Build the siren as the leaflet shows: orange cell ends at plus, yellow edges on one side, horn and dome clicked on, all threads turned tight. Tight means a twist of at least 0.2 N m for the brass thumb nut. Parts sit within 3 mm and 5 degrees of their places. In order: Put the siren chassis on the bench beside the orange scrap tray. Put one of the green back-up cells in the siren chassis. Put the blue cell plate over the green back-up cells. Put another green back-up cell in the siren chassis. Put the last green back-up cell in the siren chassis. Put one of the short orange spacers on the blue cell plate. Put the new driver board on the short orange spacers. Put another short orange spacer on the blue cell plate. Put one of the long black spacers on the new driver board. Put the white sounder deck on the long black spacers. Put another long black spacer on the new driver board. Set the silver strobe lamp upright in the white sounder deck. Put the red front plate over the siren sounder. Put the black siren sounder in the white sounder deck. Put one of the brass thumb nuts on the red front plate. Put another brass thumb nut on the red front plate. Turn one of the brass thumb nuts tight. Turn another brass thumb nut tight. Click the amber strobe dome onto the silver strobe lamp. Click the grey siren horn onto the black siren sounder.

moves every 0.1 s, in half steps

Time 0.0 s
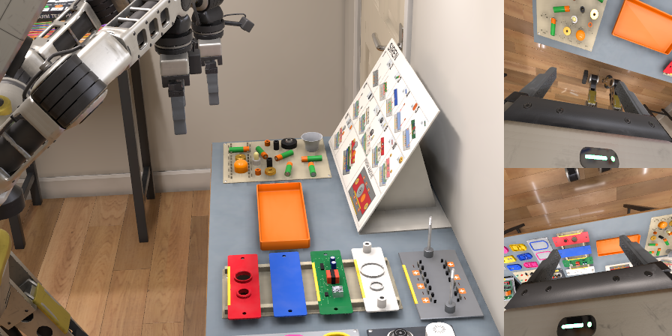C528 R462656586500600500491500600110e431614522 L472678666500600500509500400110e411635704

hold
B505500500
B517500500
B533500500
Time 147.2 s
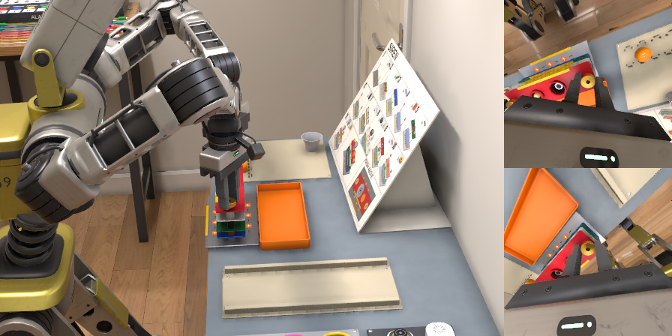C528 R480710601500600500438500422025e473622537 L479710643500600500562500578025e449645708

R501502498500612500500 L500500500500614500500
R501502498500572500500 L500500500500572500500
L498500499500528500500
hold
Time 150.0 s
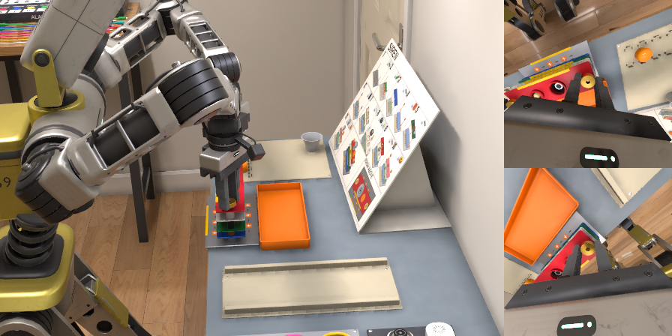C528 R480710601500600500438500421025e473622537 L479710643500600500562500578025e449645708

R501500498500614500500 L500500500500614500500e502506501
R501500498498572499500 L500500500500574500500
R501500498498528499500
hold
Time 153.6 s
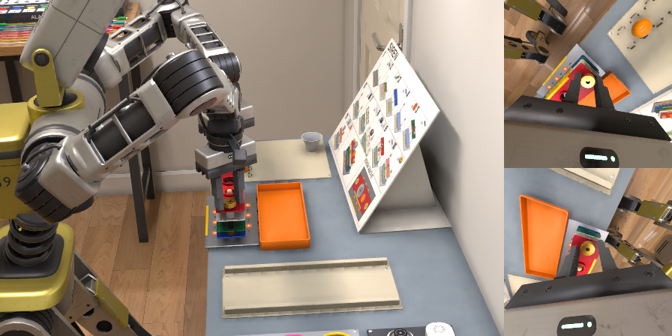C528 R480711601500600500424500435032e473621538 L479710643500600500577500563025e449646708

R501498498500378500500 L501500498500376500500
R503498499500378500500 L501500498500376500500e499488497
R500500500500378500500 L501500498500376500500
R500500500500378500500 L500500500500378500500e498484496
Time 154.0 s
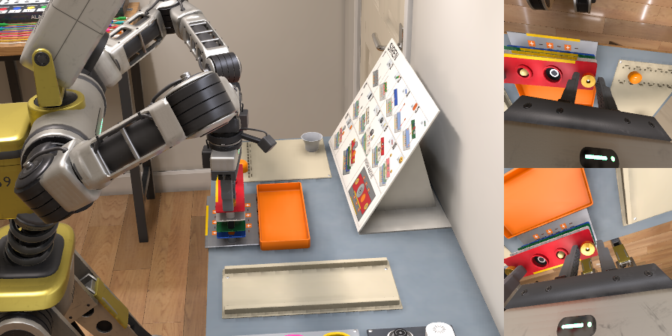C528 R481710601500600500503500400032e477628534 L479710643500600500498500600032e449643707

R500500500500378500500 L499502502500378500500
R500500500500378500500 L500500500500378500500
R500500500500380500500e508524491 L500500500500378500500e499484494
R500500500500380500500 L500498500502378501500
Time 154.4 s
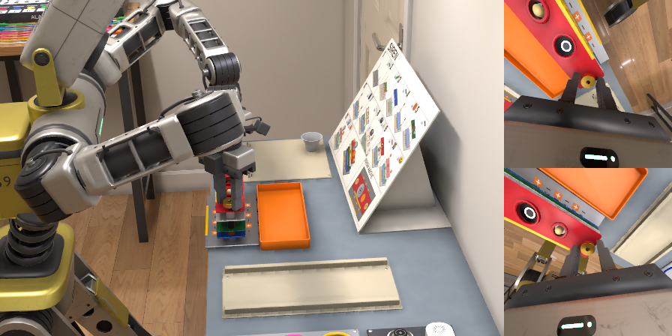C528 R481710601500600500579500439032e480634532 L479711643500600499421500561032e448640707

R500500500500394500486 L500500500502394501486
R500500500502476501500 L500500500500478500500
R500500500502568501500e493484503 L500502500500568500500
R500500500500614500500 L500502500500612500500
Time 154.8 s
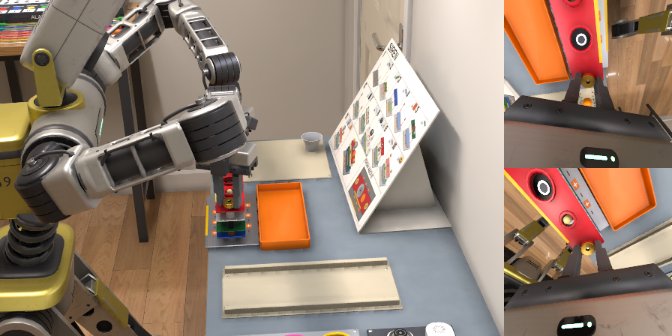C528 R480710601500600500590500456025e480636531 L479710643500600500410500544025e448640706

R500502500500622500492 L500502500500622500493e502512504
R500502500500622500500 L500502500500622500500
R500502500500622500500 L500502500500622500500
R500502500500622500500e483468515 L500502500500622500500e501510503
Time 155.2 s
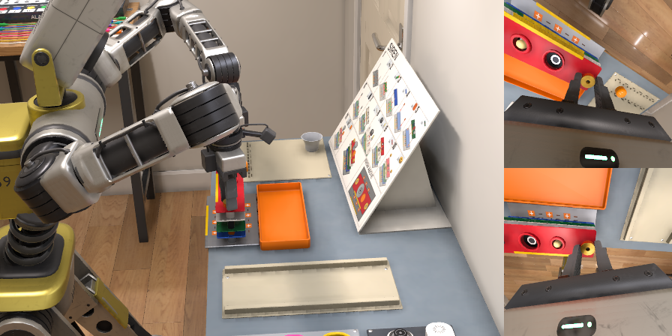C528 R480710601500600500522500402025e478630533 L479710643500600500478500598025e448643707

R500502500500622500500 L500502500500622500500
R500502500499622502500 L500502500500622500500
R501502498499622502500 L501502498500622500500e502510504
R501502498500620500500 L501502498500622500500
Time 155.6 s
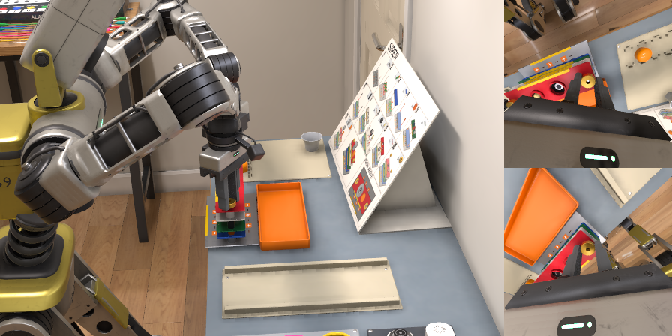C528 R480710601500600500438500422025e474623536 L479710643500600500562500578025e449645708

R501502498500612500500 L501502498500614500500
R501502498500572500500 L501502498499574502500
R501502498500528500500
hold
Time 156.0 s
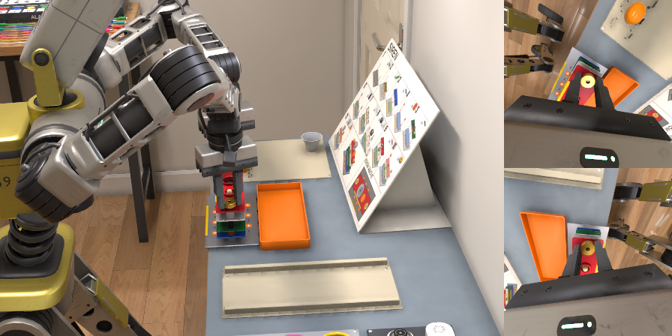C528 R480711601500600500406500465025e471619539 L479710643500600500594500534025e449647708

L501502498500500500500
R499502497498492499510 L501502498500492500510
R499502497498450499507 L501502498500450500507e498490499
R500500500500404500500 L500502500500404500500
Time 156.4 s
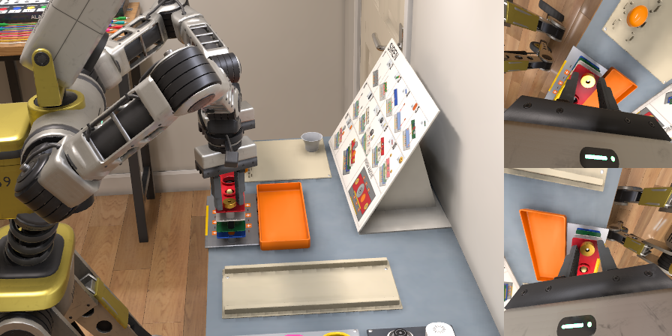C528 R480711601500600500412500453032e472620539 L479711643500600500588500547032e449646708

R502498501502382501500e520530482 L500500500500382500500
R502500501500378500500 L500500500500378500500
R500500500500378500500 L500500500500378500500e498484496
R500500500500378500500 L500500500500378500500
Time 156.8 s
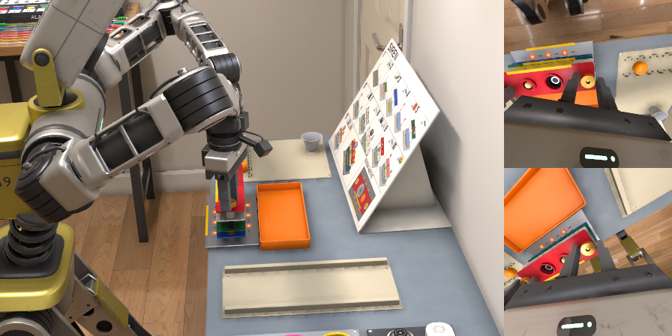C528 R480711601500600500481500402032e476627535 L479711643500600500520500598032e448644707

R500500500501378498500 L498498499500378500500
R500500500501378498500 L500498500500378500500
R500500500500378500500 L500500500500378500500e497482493
R500500500500380500500 L500502500500378500500
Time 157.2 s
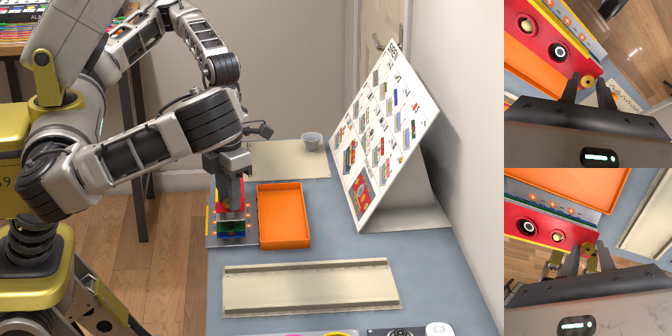C528 R480711601500600500564500424032e479634532 L479711643500600499436500577032e448641707

R500500500500380500500e509522494 L500500500502378501500
R500500500500394500486 L500498500500394500486
R500500500500476500500 L500500500500478500500
R500500500500568500500 L500500500500568500500
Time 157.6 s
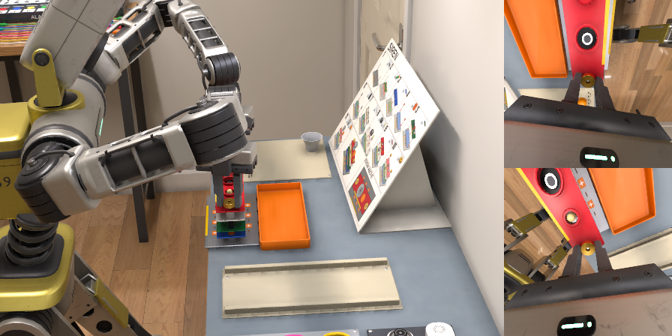C528 R481711601500600500596500474025e481637531 L479710643500600500404500527025e448639706

R500500500500614500500e489472509 L500502500500612500500
R500500500500622500492 L500502500500622500492
R500500500500622500500 L500502500500622500500e502508501
R500502500500622500500 L500502500500622500500
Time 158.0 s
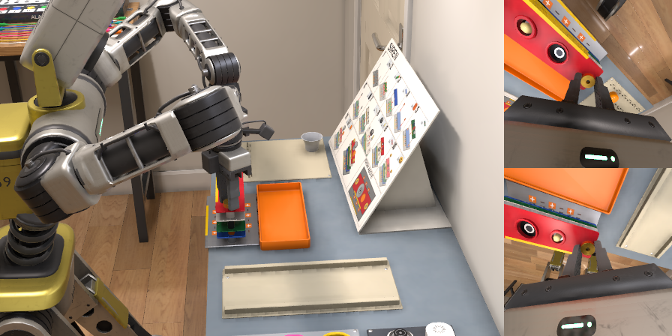C528 R480711601500600500543500410025e478632533 L479710643500600500457500590025e448642707

R500502500500622500500 L500502500500622500500
R500502500500622500500e483468515 L500502500500622500500
R500502500500622500500 L500502500500622500500
R500502500500622500500 L500502500500622500500e502508501
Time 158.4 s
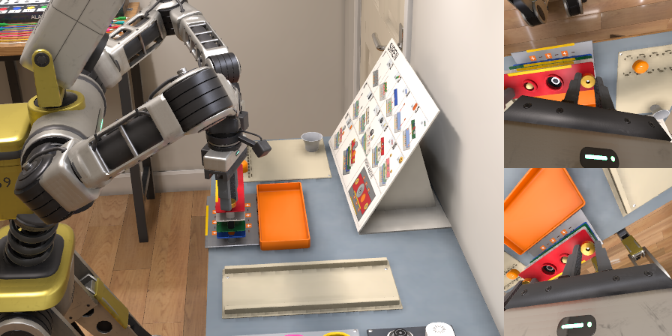C528 R480711601500600500457500410025e475625536 L479711643500600500543500590025e448645708

R500502500500620500500 L500502500500622500500
R501502498500612500500 L501502498500614500500
R501502498500572500500 L501502498500572500500
R501502498500528500500 L501502498500528500500
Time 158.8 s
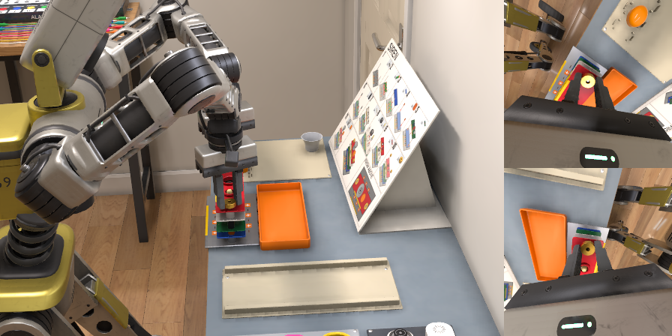C528 R480711601500600500407500463025e471620539 L479711643500600500593500537025e449647708

hold
R501502498500500500500
R501502498500492500510 L500502500500490500510
R498502499500450500507 L500502500500450500507e498492499
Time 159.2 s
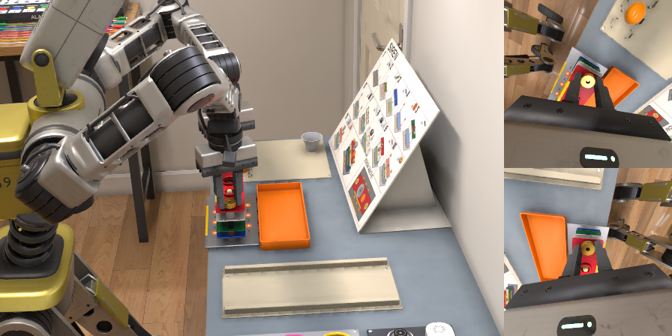C528 R481711601500600500407500464034e471619539 L479711643500600500593500536030e449647708

R500500500500404500500 L501502498500404500500
R500498500500382500500 L501498498500382500500
R500500500500378500500e518530484 L500498500500378500500e497486498
R500500500500378500500 L500500500500378500500
